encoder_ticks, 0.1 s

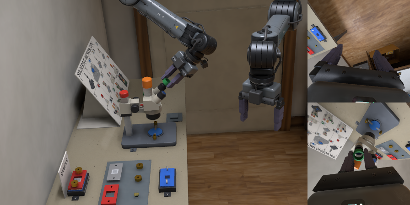R joints 33 16 -113 89 31 -110 82, 278 -122 235, 40 -60 -70, 31 80 -51, 31. L joints 10 3 12 88 9 -98 -21, 479 360 314, 0 0 -100, 0 100 0, 94. Torso joints 747. Base. Camera 1498 827 1027, -66 -56 -49, -60 79 -10
2422,2230,759,3064,2400,796,2978,31,2161,2087,2181,3045,2152,931,1808,94,747,0,0,2048

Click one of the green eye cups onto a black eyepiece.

2418,2233,763,3056,2400,806,2975,0,2161,2087,2181,3045,2152,931,1808,94,747,0,0,2048
